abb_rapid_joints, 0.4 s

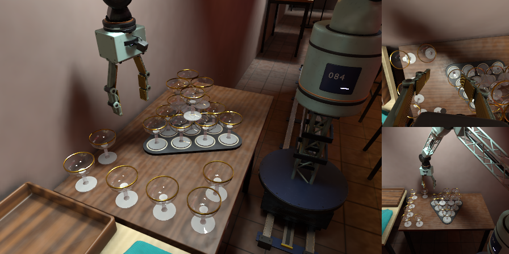R joints 46 55 85 -3 40 60, 643 -650 219, -3 -2 -100, -97 24 2, 106. Torso joints 244. Base. Camera 1268 -163 647, -75 -33 -57, -40 92 0
MoveAbsJ [45.9,55.0,84.9,-3.2,40.4,60.2], vmax, fine, tool0;
g_MoveTo 105.7;
Set_torso [243.9];
Set_base [0.0,0.0,0.0];

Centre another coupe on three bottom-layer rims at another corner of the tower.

MoveAbsJ [45.9,63.1,70.3,-3.5,43.8,44.8], vmax, fine, tool0;
Set_base [-0.1,0.0,0.0];
